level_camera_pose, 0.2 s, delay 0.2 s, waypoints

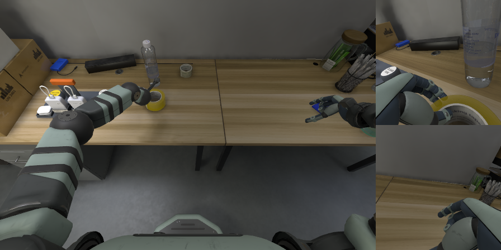R 401 439 348, -50 82 28, 50 1 86, 48, tips 12 -2 105, 12 81 105, 5 37 62, -9 34 55. L -201 624 602, 30 82 49, 86 -1 -52, 13, tips 12 -27 104, 20 -52 105, 4 -53 104, -8 -34 51. Base. Head 0 56. Camera 1423, 0 83 56, 100 0 0
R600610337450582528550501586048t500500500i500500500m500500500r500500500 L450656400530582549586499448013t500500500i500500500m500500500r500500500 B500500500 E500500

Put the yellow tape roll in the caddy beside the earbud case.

Rm500499499 L450640400529582550586500449000t504476488i498511496m500512495r500500498 E500499
